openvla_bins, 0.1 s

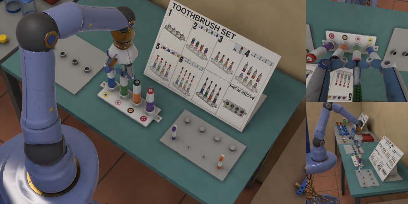R -98 -97 1512, -4 57 82, -51 -72 47, 7, tips 0 -11 132, 10 6 132, -10 6 132. Base. Camera 2186, 4 -57 -82

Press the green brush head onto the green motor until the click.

128 128 128 128 128 128 13 128 128 128 128 128 128 128 128 128 128 128 128
